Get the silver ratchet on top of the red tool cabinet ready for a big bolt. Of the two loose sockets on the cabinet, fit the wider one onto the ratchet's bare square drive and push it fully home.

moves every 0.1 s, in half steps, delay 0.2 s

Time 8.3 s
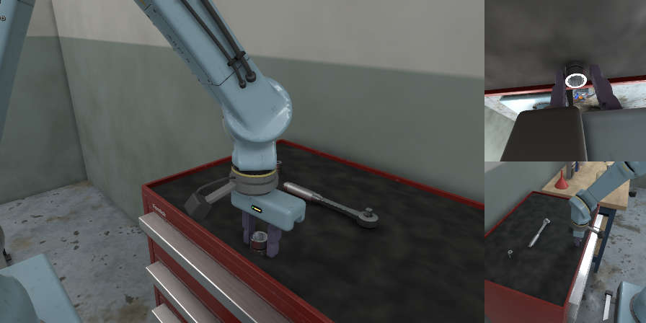C523 R501577355500600500574500432034e448466338

hold
hold
hold
hold
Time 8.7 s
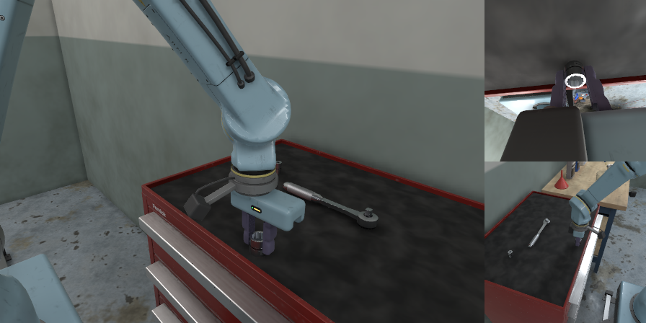C523 R501577355500600500574500432026e447466338

hold
R500490502500504500500
R502476502500508500500
R506458501500510500500
R513446504500510500500
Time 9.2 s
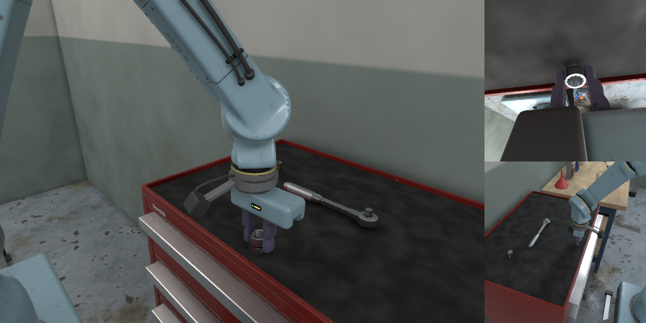C523 R501575355501600500572500431026e447466338

R531444511500512500500
R552450519500512500500
R567470523500514500500
R575490526498514500500
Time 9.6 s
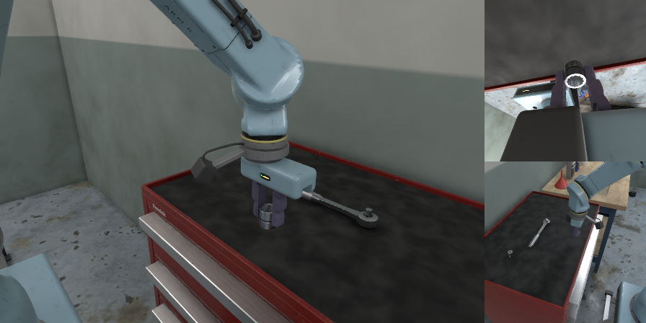C523 R506564357501600500566500425026e443464336

R579500527498514500500
R581500527500514498500
R579500525500514498500
R579500525500514498500
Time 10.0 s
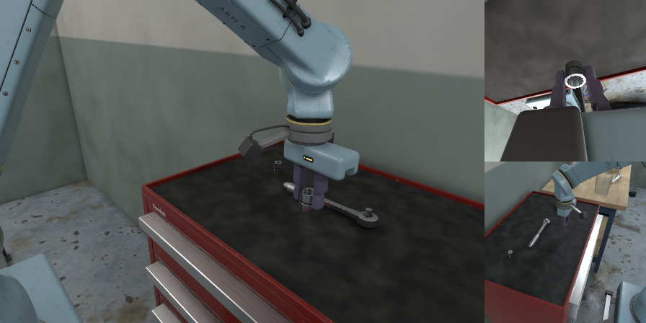C523 R523561363500600499557499418026e453469342

R579502527500514498500
R577504527500514498500
R569512523500512500500
R556520517500510500500
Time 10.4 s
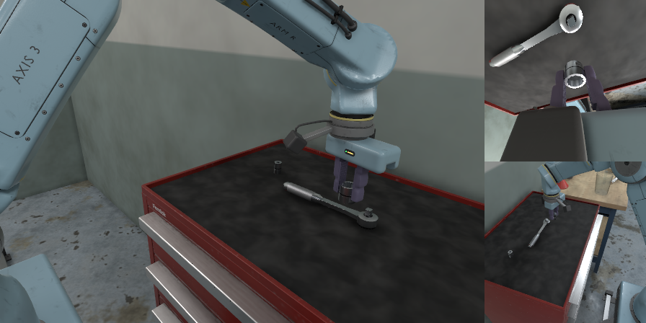C523 R540561369501600499548498412026e465477348

R535524510500510498500
R515522505500510498500
hold
R502504500
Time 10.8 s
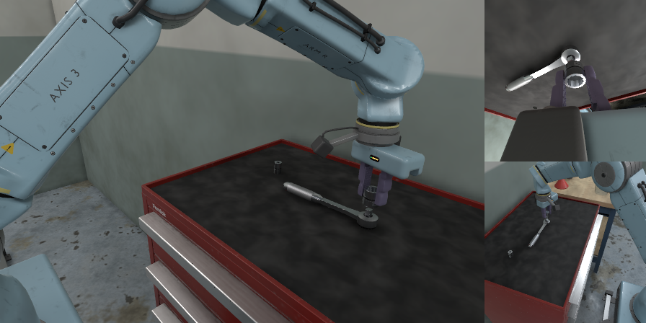C523 R550565373501600499542498409026e475486352

R500500500
hold
hold
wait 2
R500504502498502500500
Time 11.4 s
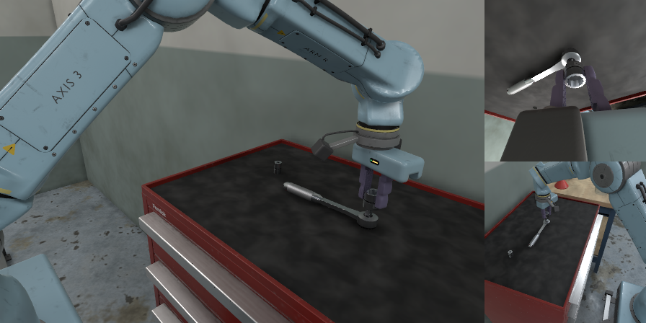C523 R551567373501600499539498408026e476487353

R497506506
R497508506500502500500
R500506500
R500508498
R500508500
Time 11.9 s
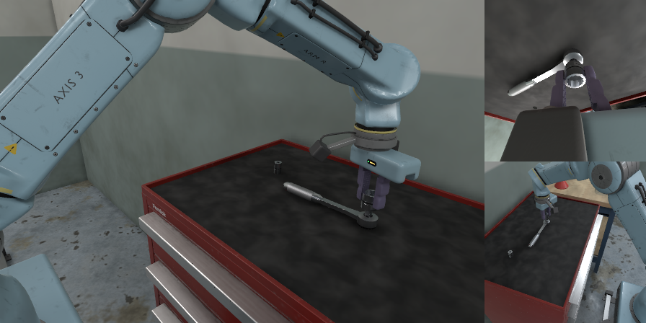C523 R550568374502600498539498408026e476487354

hold
hold
R500500500
hold
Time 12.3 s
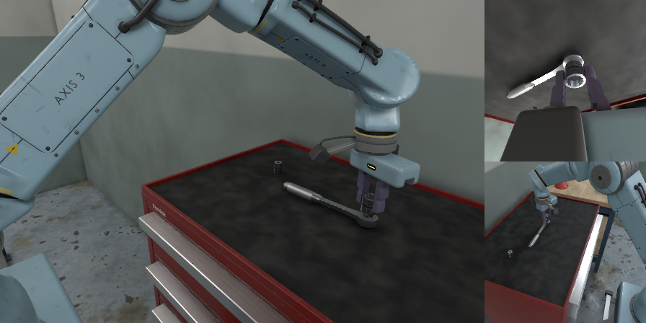C523 R550569373502600498538498408026e477488354

hold
R500506500
R500510500
R500514500
R500514500
R500518500
R500524500
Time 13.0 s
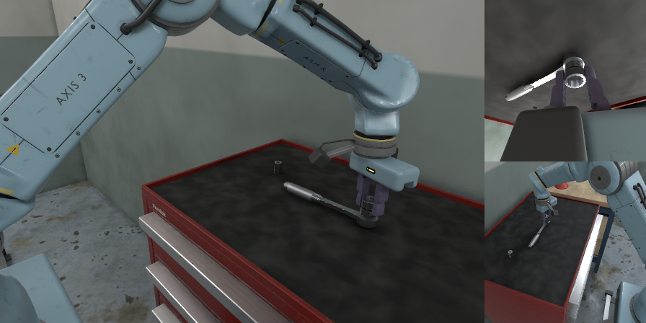C523 R550571373502600498538498408026e477488354

hold
hold
R500512502
R500504502
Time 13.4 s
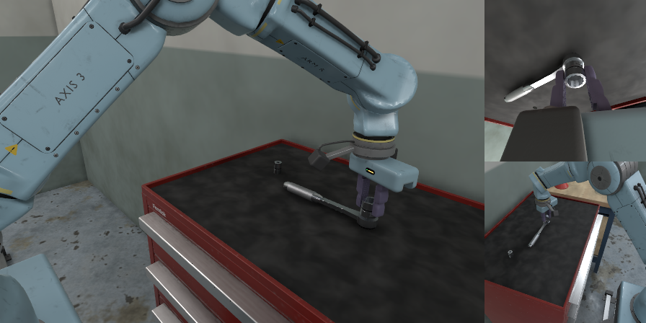C523 R550571373503600498538497408026e477488354

R500496500
R498490500
R500490500
hold
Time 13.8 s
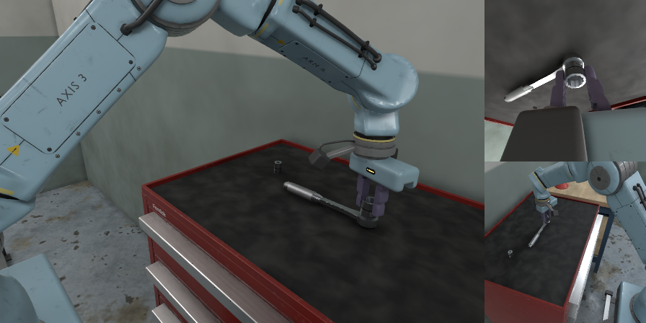C523 R550571373502600498538497408026e477488354

hold
hold
R500502500
R500508500
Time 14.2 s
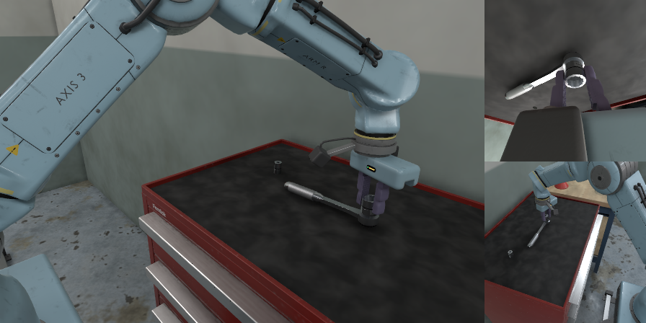C523 R550570373502600498538498408026e477488354

hold
R500502502500500500516
hold
hold
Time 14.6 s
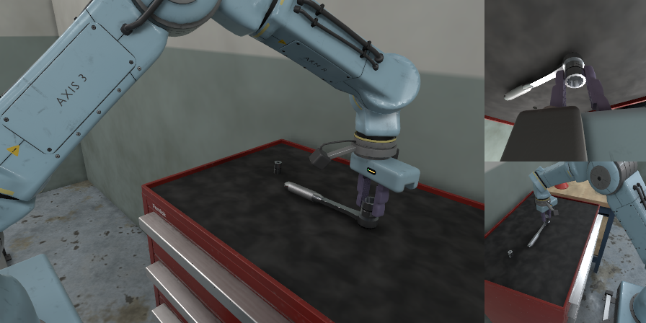C523 R550571373501600499538498408026e477488354

hold
hold
R497498504
R497490508
R497472508
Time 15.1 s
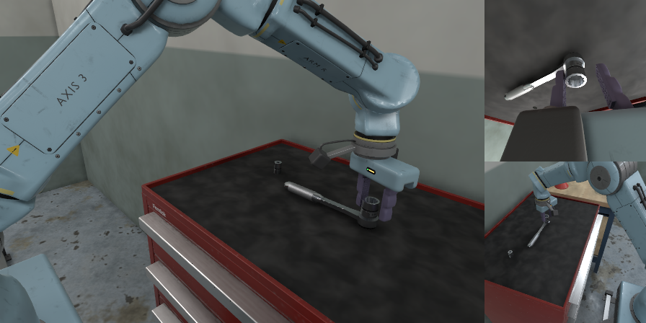C523 R550571374501600499538498408042e477488354

R495452503
R486432498
R477420494
R460428487
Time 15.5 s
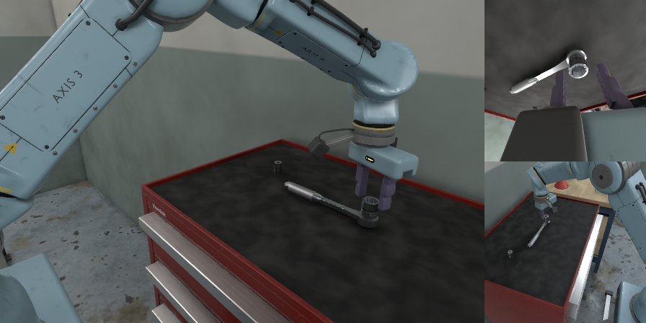C523 R550565375501600499538498408042e475486354

R450442482
R458460483
R473476490
R487490496
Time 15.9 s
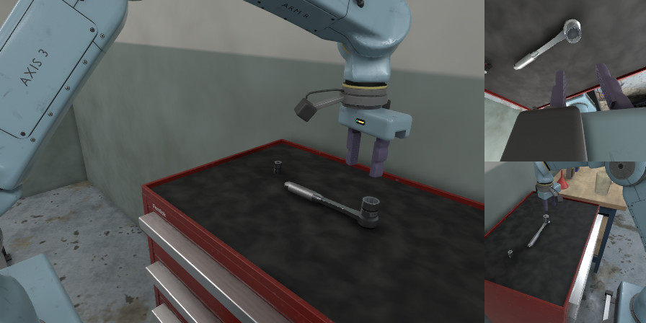C523 R543551373502600499538498408042e465478349

hold
hold
hold
hold
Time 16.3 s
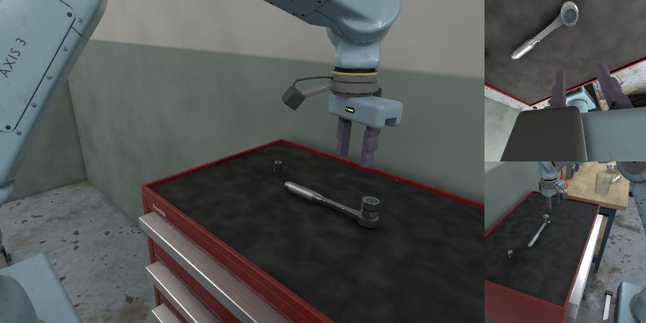C523 R538546371501600498538498408042e461475348

hold
hold
hold
hold
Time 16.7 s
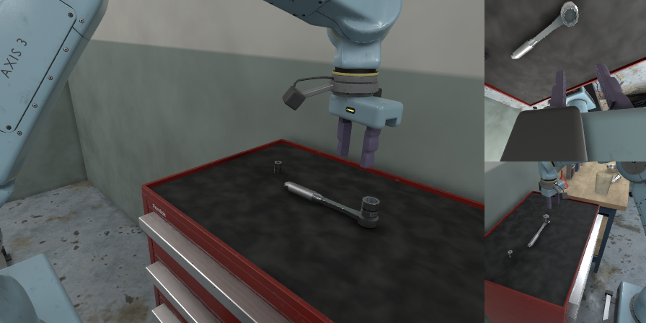C523 R538546371501600498538498408042e461475348

hold
hold
hold
hold
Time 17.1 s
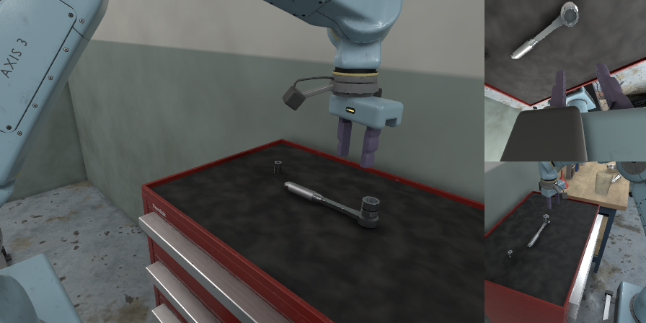C523 R538546371501600498538498408042e461475348

done
